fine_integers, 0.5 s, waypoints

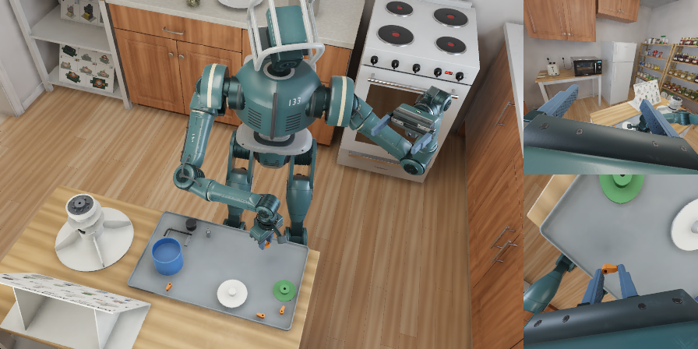R 424 15 84, -1 0 -100, 79 -61 -1, 26. L 376 329 578, 78 -62 -7, -62 -76 -17, 110. Base. Camera 1250 37 1394, -65 -4 -76, -11 99 4
42384,1518,8384,-28163,-13780,39,2617,37567,32871,57782,18962,-8501,18778,11000,0,0,0

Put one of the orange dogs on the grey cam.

43623,-17246,15832,-30470,-7571,190,2095,37589,32852,57823,18973,-8500,18779,11000,1,15,4
